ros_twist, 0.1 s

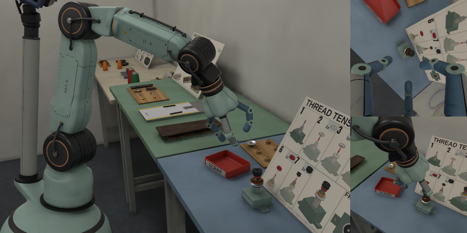R 279 -377 211, 35 -20 -91, 18 -94 28, 61, tips 0 -48 147, 29 17 137, -30 17 137. Base. Camera -444 -1064 661, 56 74 -36, 79 -62 -5

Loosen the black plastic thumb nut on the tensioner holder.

twist: {linear: {x: 0.040, y: -0.038, z: -0.066}, angular: {x: -0.15, y: 0.16, z: -0.18}}
gripper: {position: 0.049}
thumb: {thumb_x: 0.000, thumb_y: 0.026, thumb_z: -0.040}
index: {index_x: 0.000, index_y: 0.000, index_z: 0.000}
middle: {middle_x: 0.000, middle_y: 0.000, middle_z: 0.000}
cmd_vel: {linear: {x: 0.000, y: 0.000}, angular: {z: 0.00}}
